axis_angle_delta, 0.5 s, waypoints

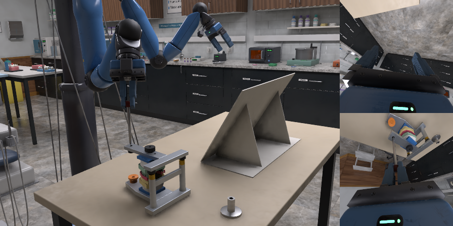R 333 -543 250, 12 -51 -85, 97 23 -1, 13. L 550 340 350, 55 14 -82, -57 78 -24, 94. Base. Camera 631 -1333 439, -22 94 -25, 98 21 -4

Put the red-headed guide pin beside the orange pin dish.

right position: 0.0 0.0 -4.5; rotation: -0.72 -0.68 0.15 0.1; gripper: 0.0
left position: 0.0 0.0 0.0
base: 0.0 0.0 0.0
